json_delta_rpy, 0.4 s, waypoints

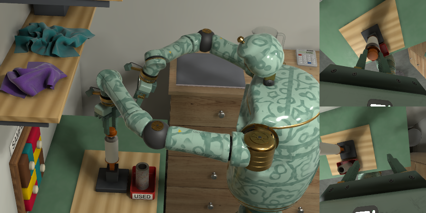R 552 -120 262, 33 8 -94, 24 -97 0, 80. L 588 84 275, 0 1 -100, -45 -89 -1, 30. Base. Camera 64 1539 1481, 19 -79 -58, -97 -25 3

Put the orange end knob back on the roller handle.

{"right": {"position": {"x": 0.0, "y": 0.2, "z": 0.0}}, "left": {"position": {"x": -0.6, "y": 0.5, "z": -2.5}, "rotation": {"roll": 0.0, "pitch": -0.1, "yaw": 0.0}, "grip": 0.01}, "base": {"forward": 0.0, "left": -0.1, "turn_left": 0.0}}
